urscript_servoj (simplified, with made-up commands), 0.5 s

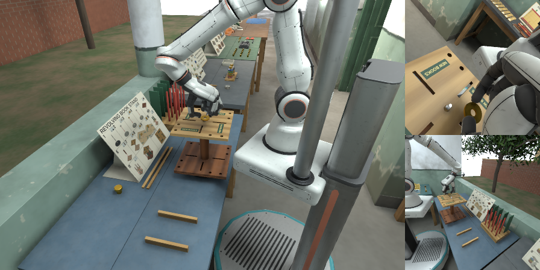R joints -29 9 117 -44 109 132, 373 109 296, 0 0 -100, -72 -70 0, 16, tips 25 40 155, 25 91 157, 9 64 89, -15 60 80, -31 60 72. Torso joints 575. Base. Camera -196 832 816, 53 -65 -55, -78 -62 -1
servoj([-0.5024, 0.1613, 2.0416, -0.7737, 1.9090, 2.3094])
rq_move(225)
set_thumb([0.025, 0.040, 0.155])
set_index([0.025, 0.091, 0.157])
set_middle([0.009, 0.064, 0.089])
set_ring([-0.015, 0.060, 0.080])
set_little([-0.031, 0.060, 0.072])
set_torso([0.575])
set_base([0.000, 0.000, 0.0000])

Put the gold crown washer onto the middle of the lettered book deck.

servoj([-0.4330, 0.1995, 2.0153, -0.7996, 1.8788, 2.2715])
rq_move(253)
set_thumb([0.024, 0.044, 0.154])
set_index([0.025, 0.086, 0.155])
set_ring([-0.015, 0.061, 0.079])
set_little([-0.030, 0.059, 0.073])
